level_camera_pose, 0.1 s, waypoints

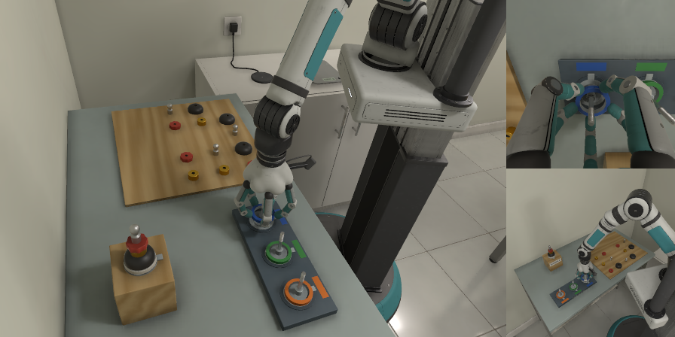R 75 614 593, 0 100 0, -55 0 -83, 51, tips 0 -30 146, 33 -10 146, 22 29 146, -20 27 146, -28 -9 146. Base. Camera 668, 5 64 77, 100 -8 0
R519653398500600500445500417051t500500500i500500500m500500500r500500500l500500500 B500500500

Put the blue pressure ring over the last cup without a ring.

R518654399500600500445500417036t500507497i488504496m492490495r507492496l512504495
